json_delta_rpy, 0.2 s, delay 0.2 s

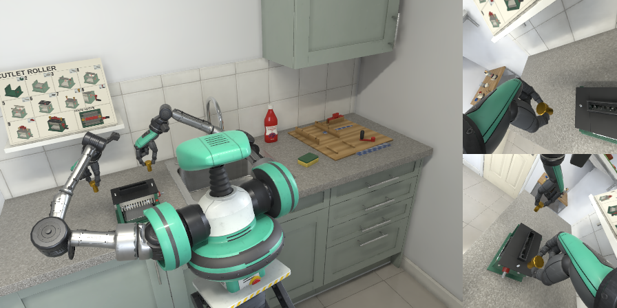R 500 92 1147, 0 0 -100, 26 97 0, 12, tips 15 29 124, 15 66 126, 6 45 63, -10 43 56, -22 42 51. L 490 315 1144, 0 -1 -100, -89 -46 1, 12, tips 17 -28 124, 15 -64 125, 6 -45 62, -10 -43 56, -22 -41 51. Base. Camera -737 413 1805, 77 -44 -47, -53 -85 -7

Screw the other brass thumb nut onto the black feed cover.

{"right": {"position": {"x": -3.9, "y": 1.8, "z": -18.5}, "rotation": {"roll": 0.2, "pitch": 0.1, "yaw": 0.7}, "grip": 0.00}, "left": {"grip": 0.00, "thumb": {"thumb_x": -1.3, "thumb_y": 0.2, "thumb_z": 0.2}}}
